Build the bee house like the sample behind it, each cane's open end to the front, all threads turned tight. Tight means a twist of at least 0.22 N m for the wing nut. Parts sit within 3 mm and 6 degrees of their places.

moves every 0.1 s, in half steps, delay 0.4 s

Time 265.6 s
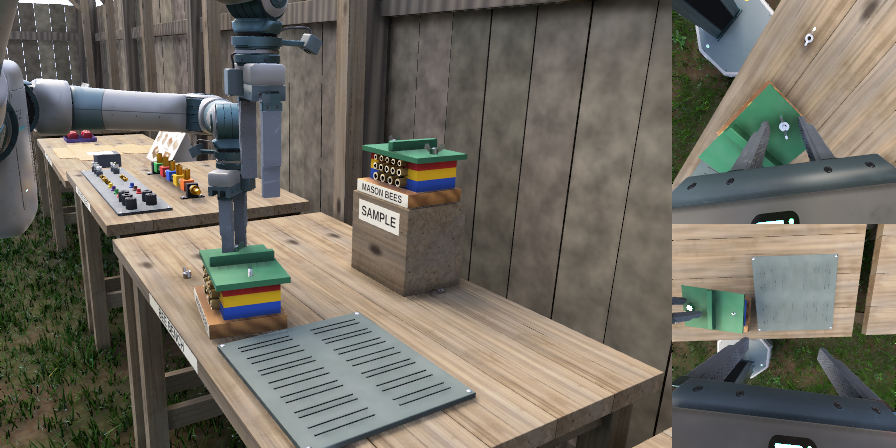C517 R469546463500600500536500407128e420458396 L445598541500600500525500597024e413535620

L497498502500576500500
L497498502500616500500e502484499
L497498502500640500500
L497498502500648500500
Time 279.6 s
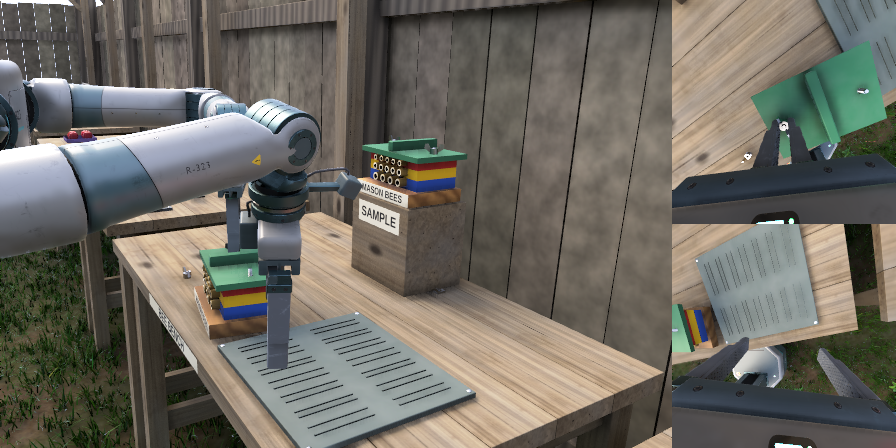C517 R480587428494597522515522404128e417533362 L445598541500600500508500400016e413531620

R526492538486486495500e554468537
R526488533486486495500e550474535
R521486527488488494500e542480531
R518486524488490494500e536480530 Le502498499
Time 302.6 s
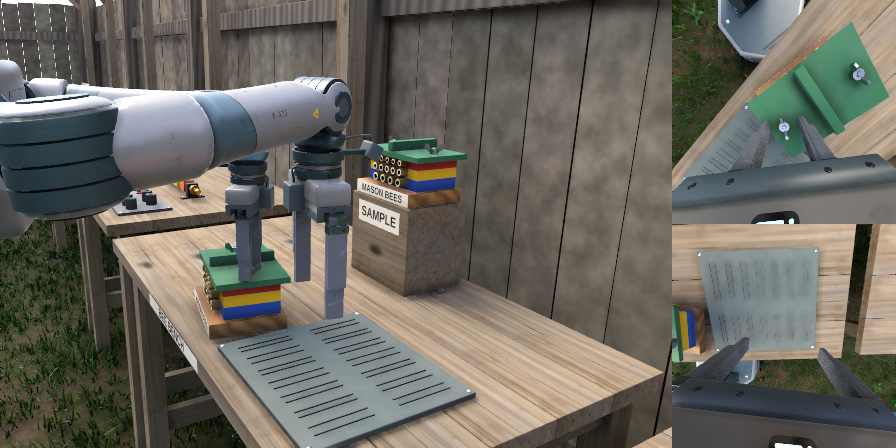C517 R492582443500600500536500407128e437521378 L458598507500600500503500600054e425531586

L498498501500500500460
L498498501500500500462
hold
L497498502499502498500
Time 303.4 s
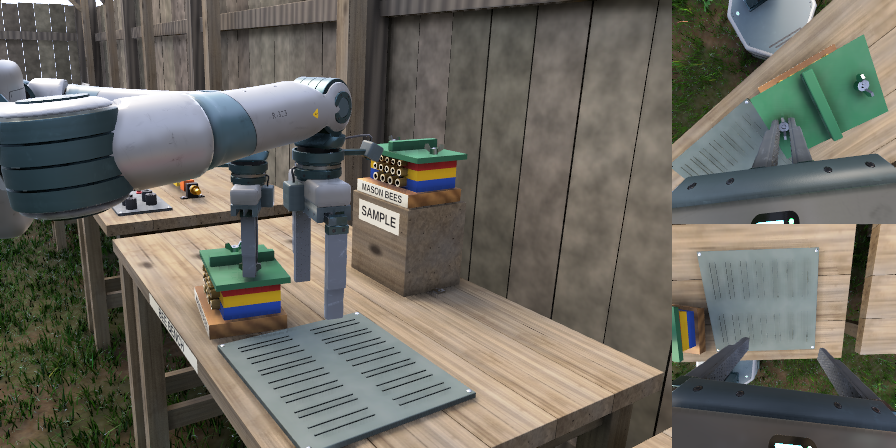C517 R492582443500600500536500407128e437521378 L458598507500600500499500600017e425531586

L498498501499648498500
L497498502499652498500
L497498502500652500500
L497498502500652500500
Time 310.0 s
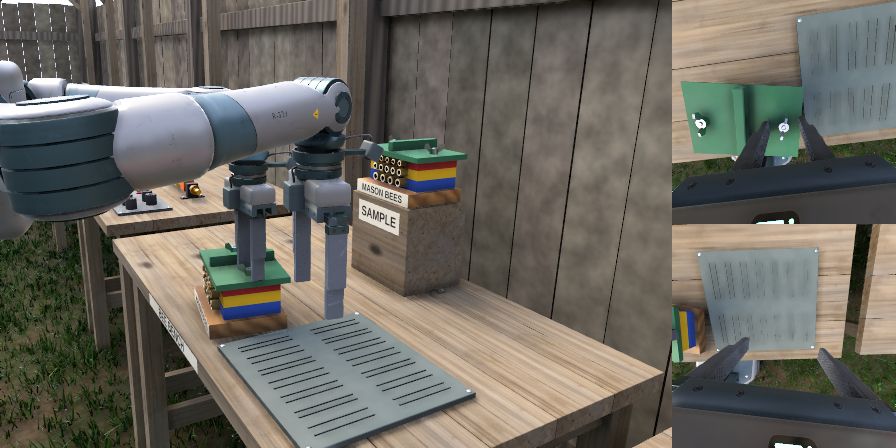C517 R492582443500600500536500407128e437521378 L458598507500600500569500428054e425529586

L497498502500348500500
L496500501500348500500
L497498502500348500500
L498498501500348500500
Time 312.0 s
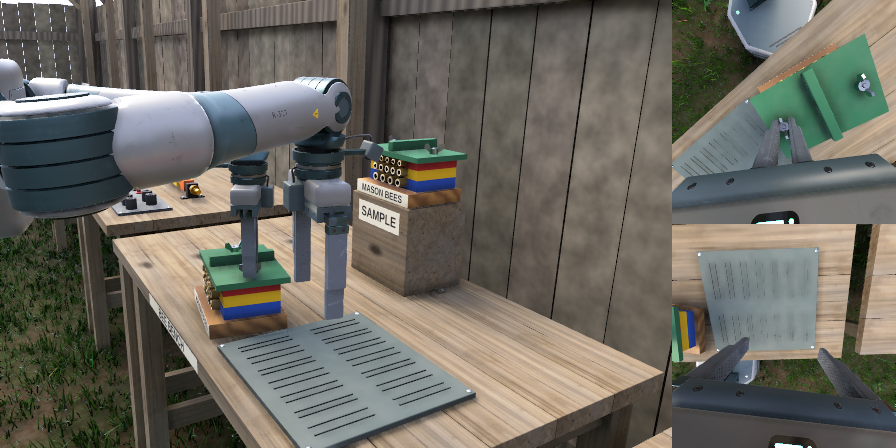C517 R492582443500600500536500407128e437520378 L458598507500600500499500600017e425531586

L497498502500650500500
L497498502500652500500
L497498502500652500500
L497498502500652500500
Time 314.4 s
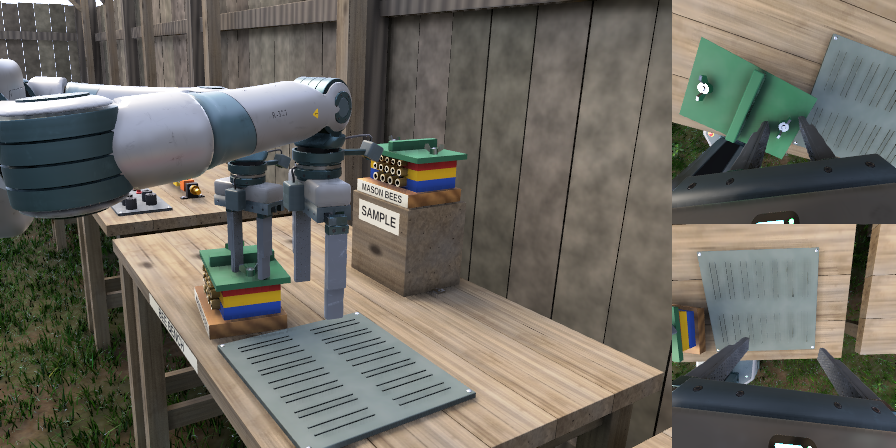C517 R492582443500600500536500407128e437520378 L458598507500600500593500464054e425529586

L497498500500348500500
L498498501500348500500
L497496502500350500500
L497498502500350500500
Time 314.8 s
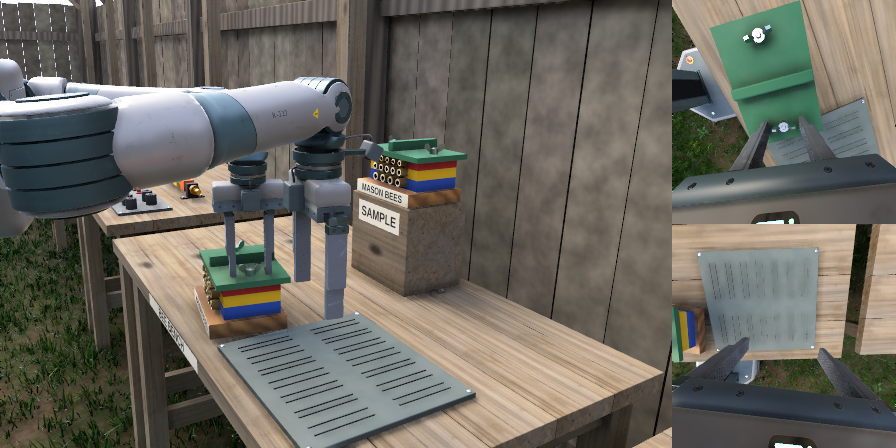C517 R492582443500600500536500407128e437521378 L458598507500600500589500546054e425529586

L497498502499362498500
L497498502499404498500
L497498500500448500500
hold
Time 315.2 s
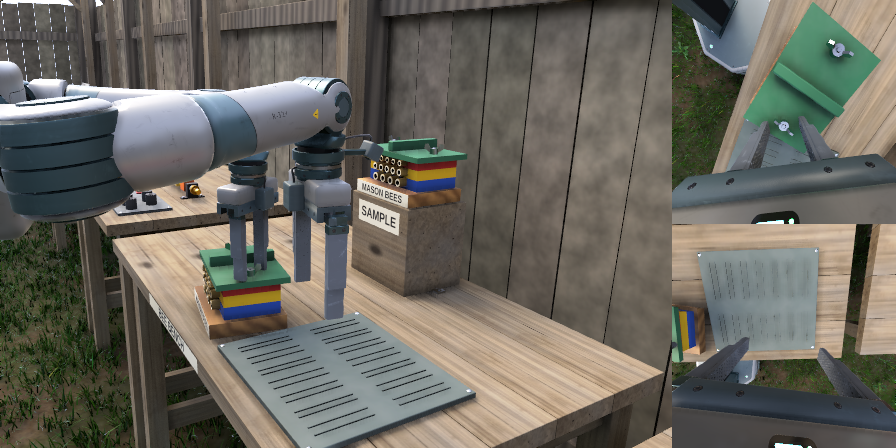C517 R492582443500600500536500407128e437521378 L459598507500600500525500597054e425530586

L497498500
hold
L497498502499500498460
L497498502499500498460
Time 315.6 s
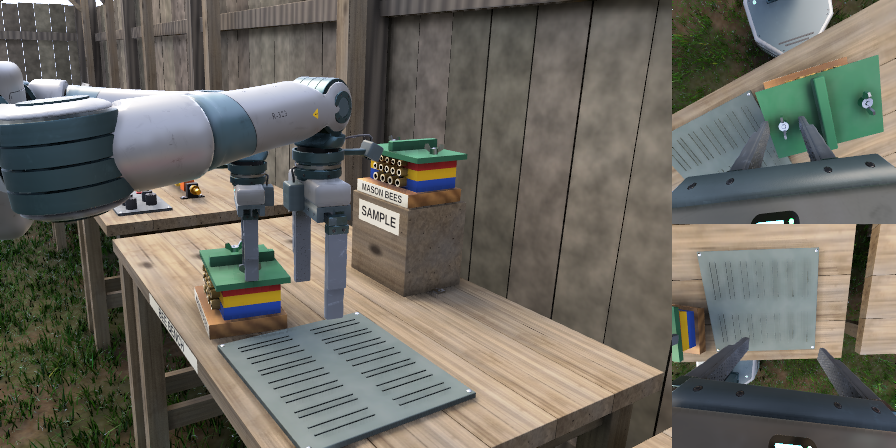C517 R492582443500600500536500407128e437521378 L458598507500600500474500597054e425531586

L497498502499500498464
L498498501500500500500
L498498501500502500500
L498498501500532500500
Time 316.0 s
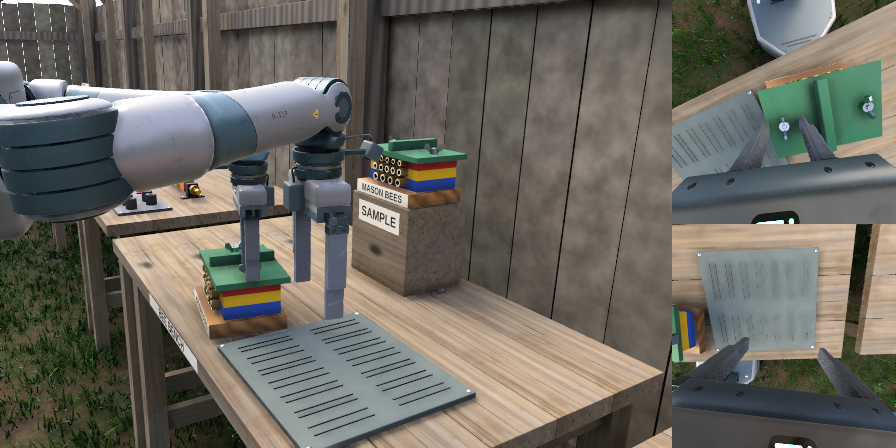C517 R492582443500600500536500407128e437521378 L458598507500600500473500596028e425531586

L498498501500576500500
L498498501500614500500
L498498501500634500500
L498498501500620500500
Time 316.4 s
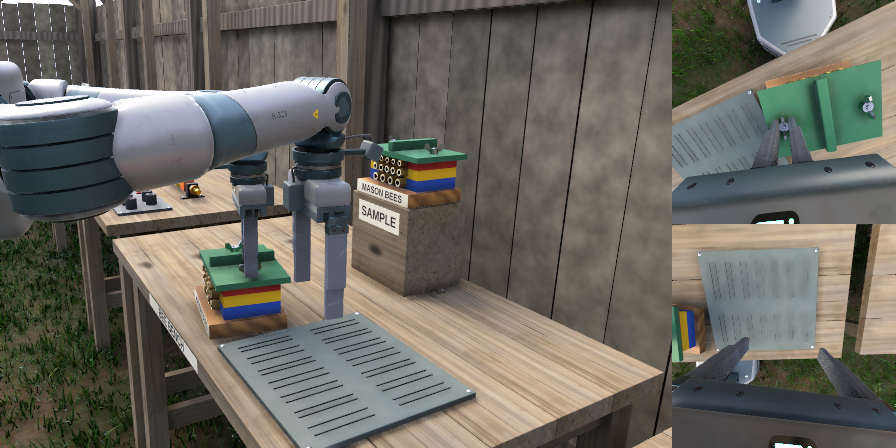C517 R492582443500600500536500407128e437521378 L458598507500600500476500597017e425531586

L498498501500594500500
L498498501500568500500
L498498501502554499500
L498498501502550499500
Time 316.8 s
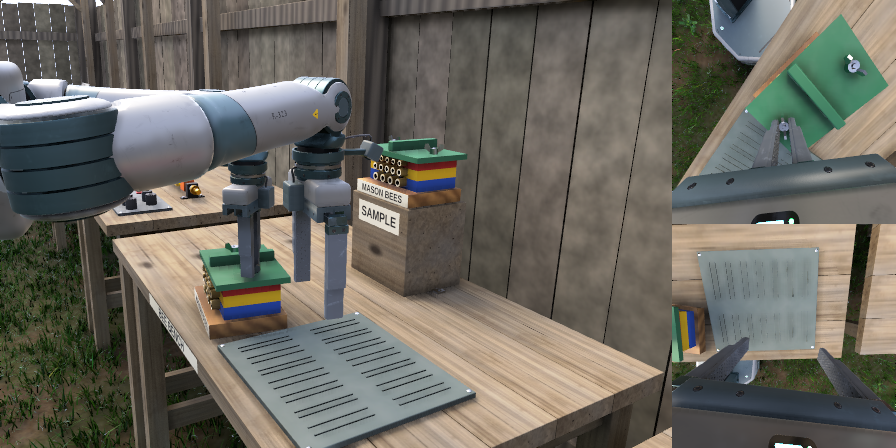C517 R492582443500600500536500407128e437521378 L458598507500600500540500592017e425530586

L498498501502550499500
L498498501500570500500
L498498501500598500500
L498498501500622500500
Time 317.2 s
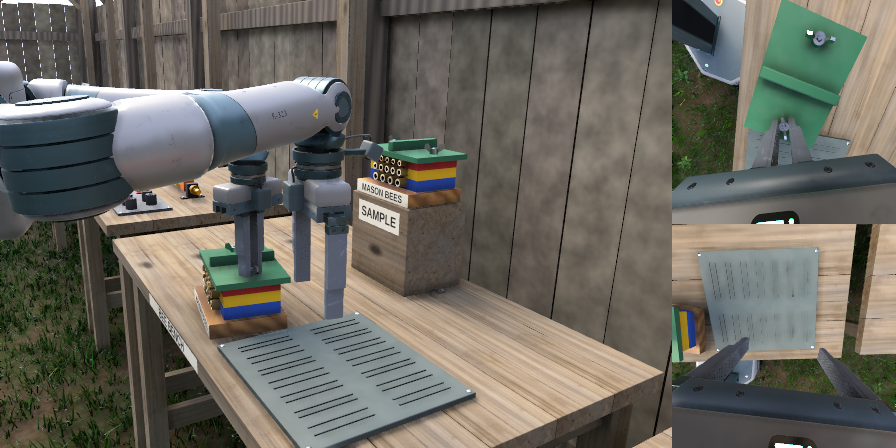C517 R492582443500600500536500407128e437521378 L458598507500600500569500572017e425530586

L498498501500636500500
L498498501500642500500
L498498501500644500500
L498498501500646500500
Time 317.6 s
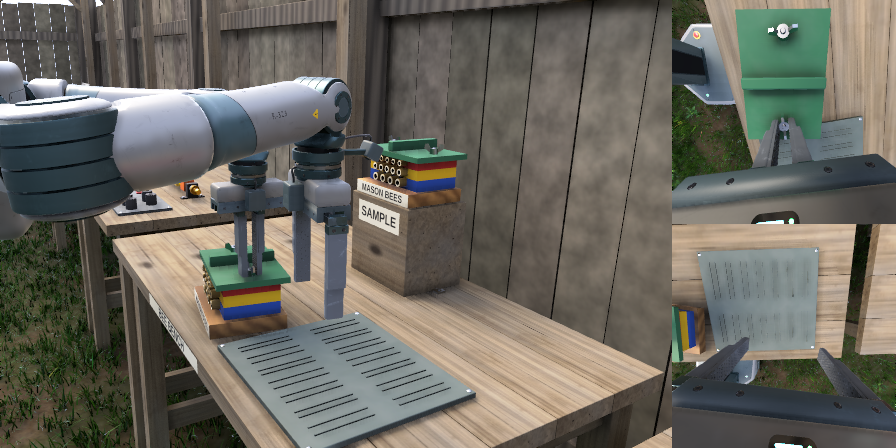C517 R492582443500600500536500407128e437521378 L458598507500600500595500532017e425530586

L498498501500646500500
L498498501500646500500
L498498501500644500500
L498498501500624500500
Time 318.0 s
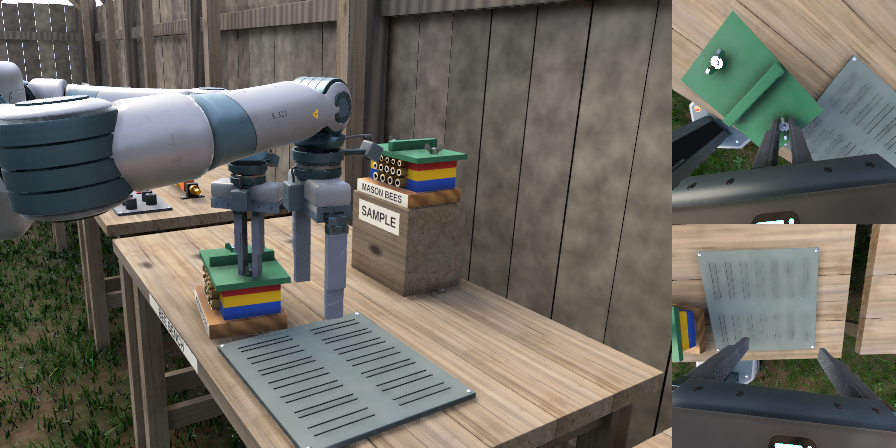C517 R492582443500600500536500407128e437521378 L458599507500600500590500456017e425529586

L498498501500594500500
L498498501500568500500
L498498501500554500500
L498498501500550500500
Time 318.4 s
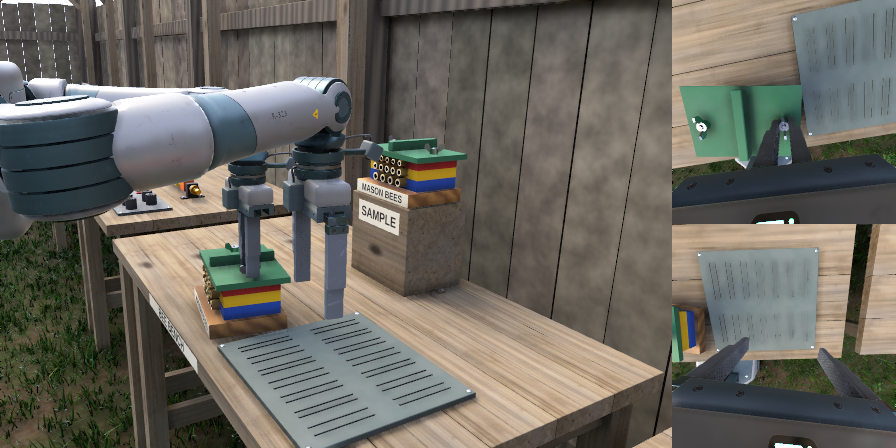C517 R492582443500600500536500407128e437521378 L458599507500600500532500405017e425529586

L498498501500548500500
L498498501500538500500
hold
hold
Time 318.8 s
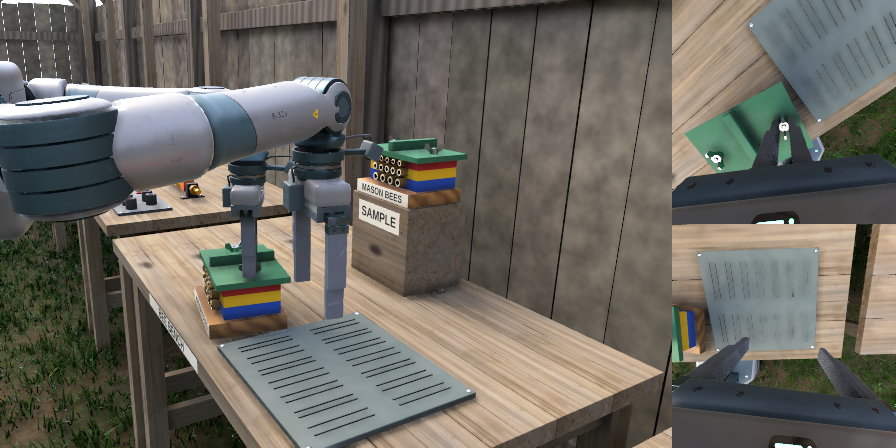C517 R492582443500600500536500407128e437521378 L458599507500600500497500400017e425529586

hold
hold
L498498501500454500537
L498498501500406500500
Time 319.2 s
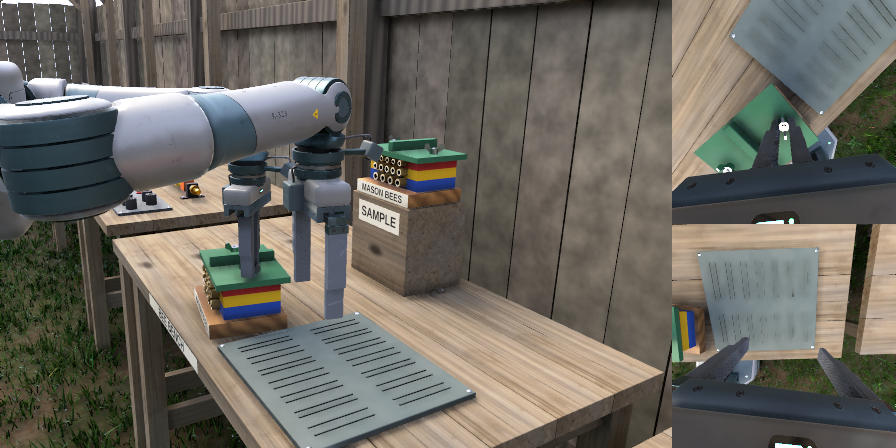C517 R492582443500600500536500407128e437521378 L458599507500600500481500402017e425529586

L498498501500368500500
L497496500500354500500
L496496501500350500500
L496496501500348500500
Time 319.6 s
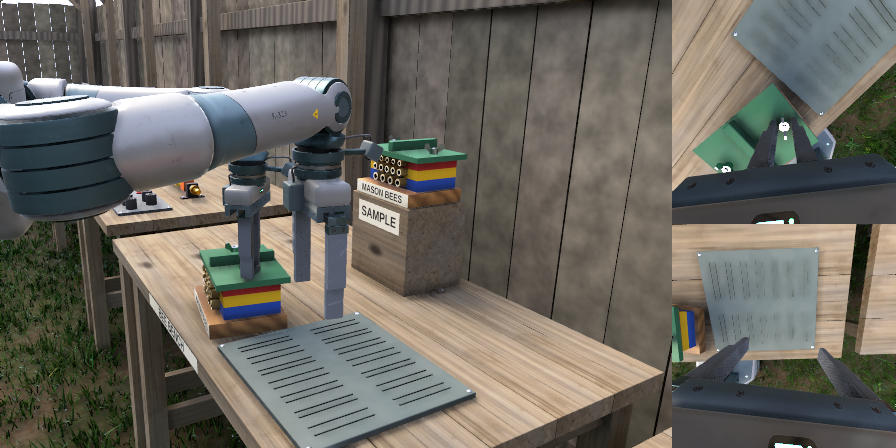C517 R492582443500600500536500407128e437521378 L458599507500600500499500400053e425529586

L497498502500346500500
L498498501499346498500
L498498501499348498500
L498498501500348500500e501512494
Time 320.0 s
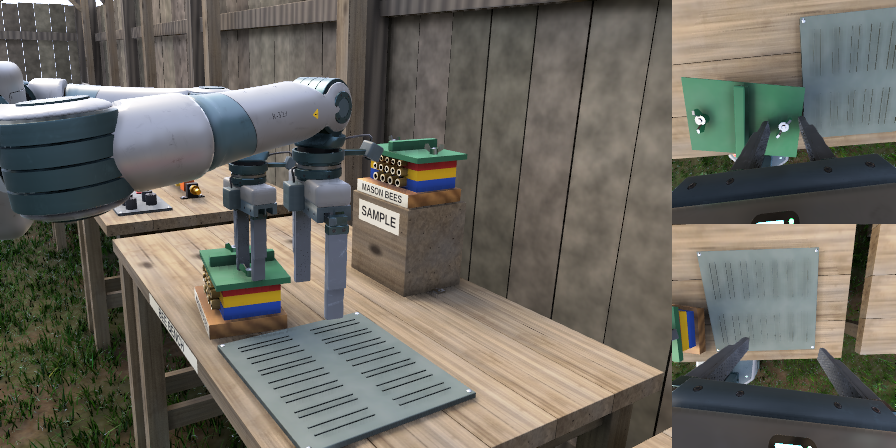C517 R492582443500600500536500407128e437521378 L458598507500600500572500431054e425529586

Re502500503 L496498501500348500500
L496498501500348500500
L496500501500348500500
L498496501500348500500
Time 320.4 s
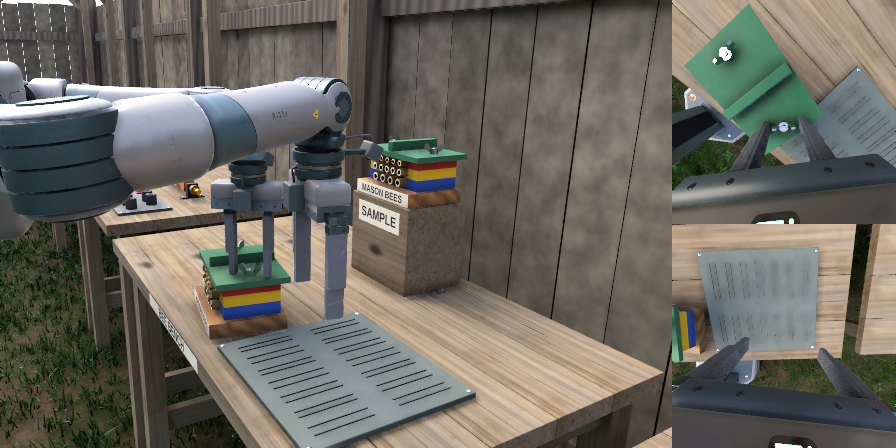C517 R492582443500600500536500407128e437521378 L459598507500600500600500509054e425529586

L498498501500364500500
L496498501500408500500
hold
hold
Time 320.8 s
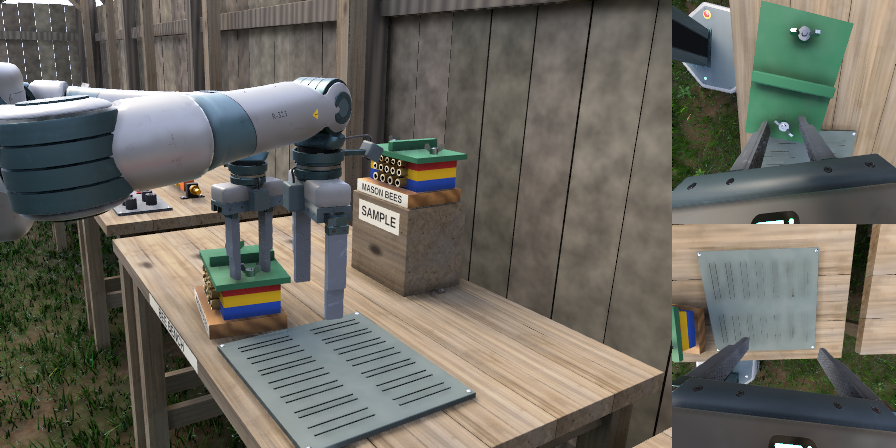C517 R492582443500600500536500407128e437521378 L459598507500600500560500580054e425531586

L498498501
hold
L498498501500500500460
L498498501500500500460
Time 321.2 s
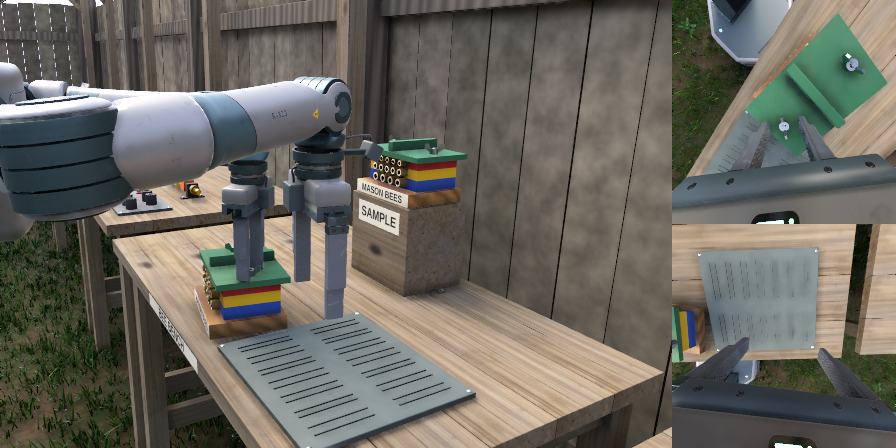C517 R492582443500600500536500407128e437521378 L458598507500600500524500597054e425531586

L497498502500500500462
hold
L497498502499502498500
L497498502499538498500
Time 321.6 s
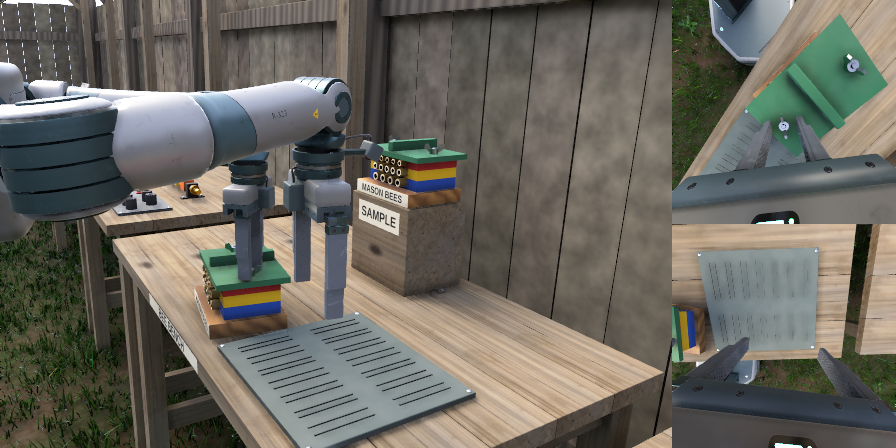C517 R492582443500600500536500407128e437521378 L458598507500600500523500597017e425531586

L497498502500584500500
L497498502500622500500
L497498502500642500500
L497498502500650500500
L497498502500652500500
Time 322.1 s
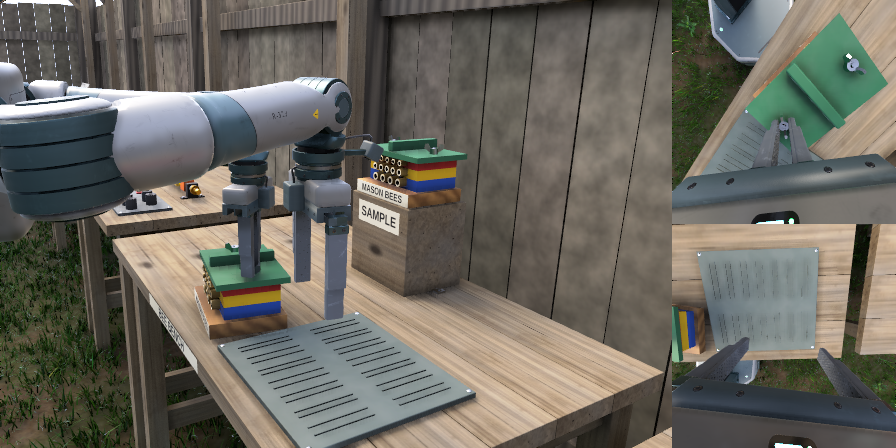C517 R492582443500600500536500407128e437521378 L458598507500600500532500595017e425531586

L497498502502636499500
L497498502500606500500
L497498502500578500500
L500498503500560500500
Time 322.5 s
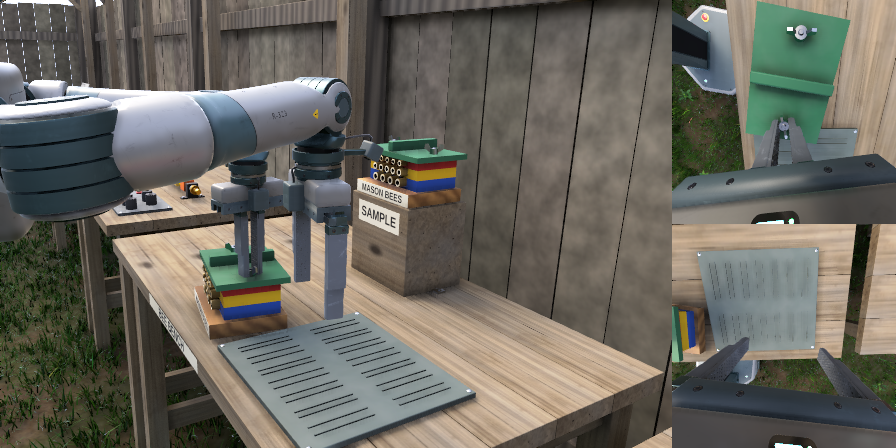C517 R492582443500600500536500407128e437521378 L458598507500600500589500546017e425531586

L500498503500554500500
L500498503500550500500
L500498503500560500500
L500498503502588499500
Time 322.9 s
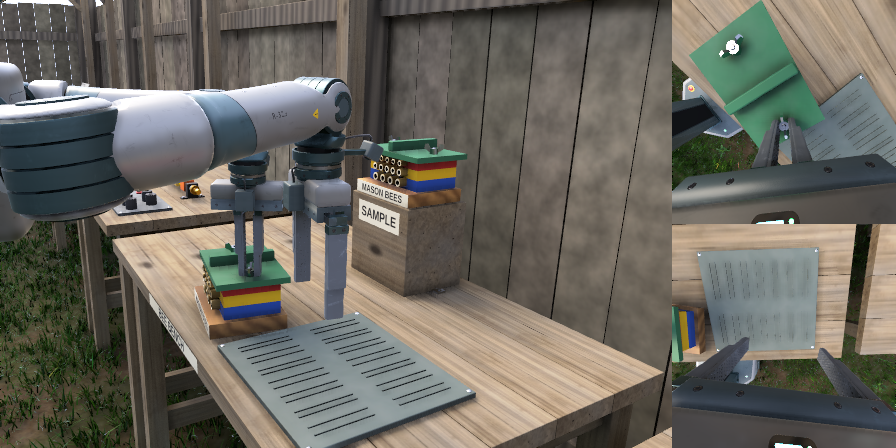C517 R492582443500600500536500407128e437521378 L458598507500600500599500488017e425530586

L500498503502610499500
L500498503502604499500
L500498503500584500500
L500498503500564500500
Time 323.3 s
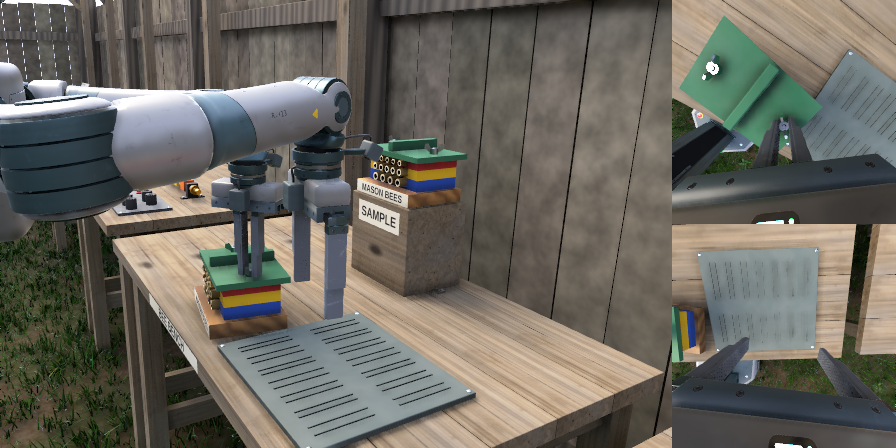C517 R492582443500600500536500407128e437521378 L458598507500600500591500458017e425530586

L498498501500496500500
hold
L496498501
hold
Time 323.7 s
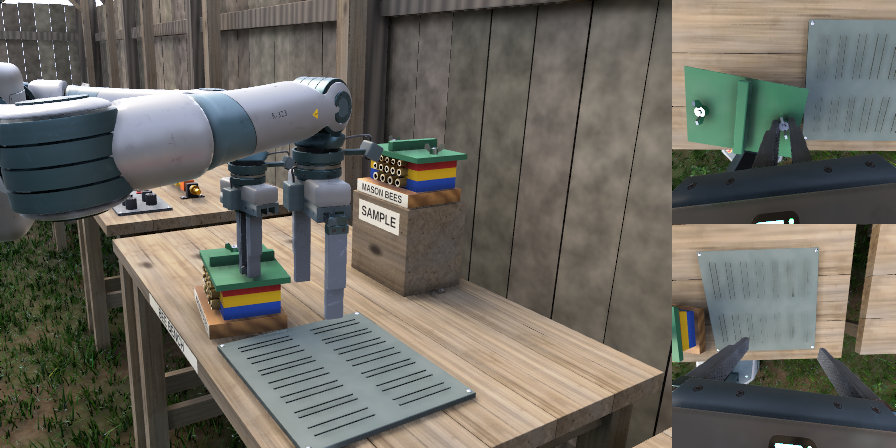C517 R492582443500600500536500407128e437521378 L458598507500600500557500418017e425530586

hold
L494498499500510500500
L494498499500522500500
L494498499500532500500
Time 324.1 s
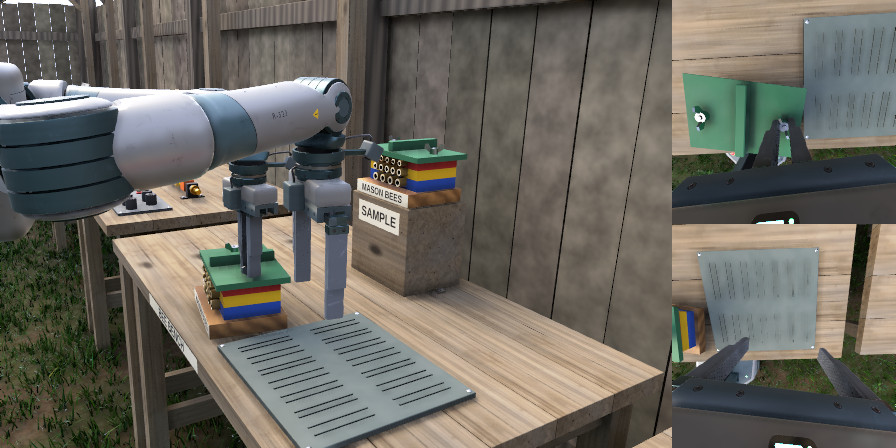C517 R492582443500600500536500407128e437521378 L458598507500600500561500421016e425530586

L494498499500536500500
L496498501500538500500
L497498500500538500500
L497498500500538500500
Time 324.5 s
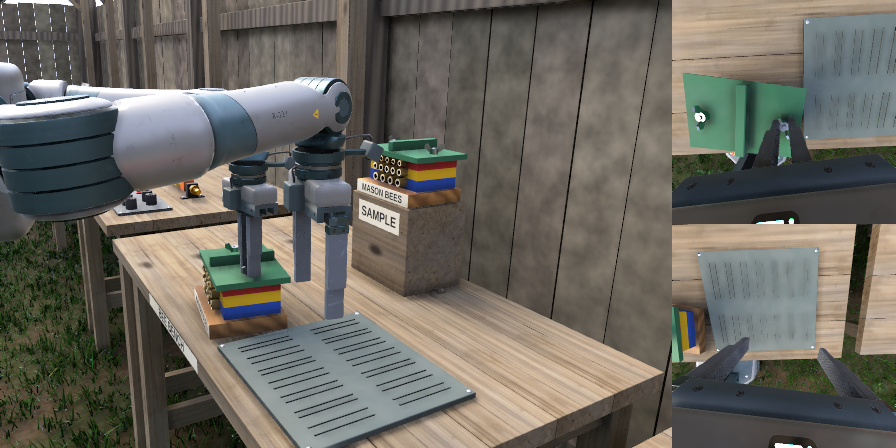C517 R492582443500600500536500407128e437521378 L458598507500600500556500417016e425530586

L497498500500538500500
L497498500499538498500
L497498500499538498500
L497498500500532500500
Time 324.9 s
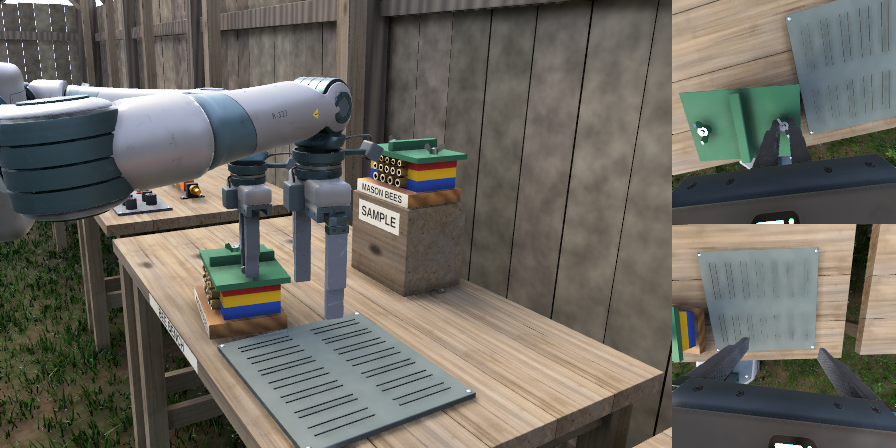C517 R492582443500600500536500407128e437521378 L458598507500600500538500408016e425529586

L497498500500524500500
L497498500500518500500
L497498500500516500500
L497498500500514500500
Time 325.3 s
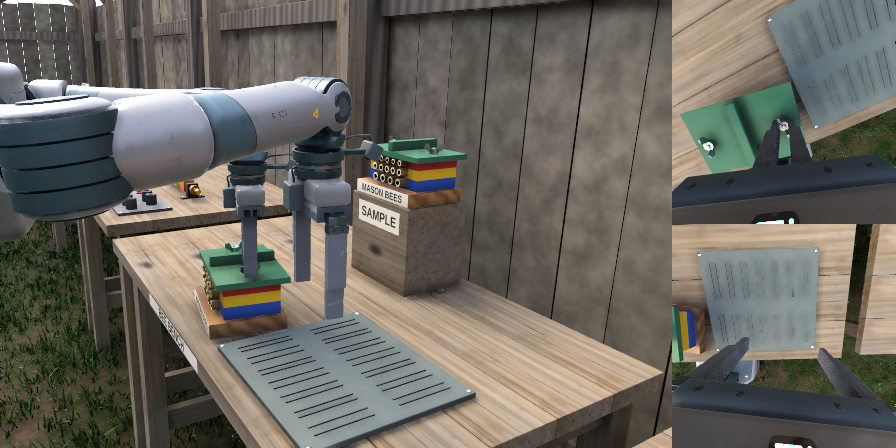C517 R492582443500600500536500407128e437521378 L458598507500600500519500402016e425529586

L497498500500514500500
L497498500500514500500
L497498500499514498500
L497498500499514498500
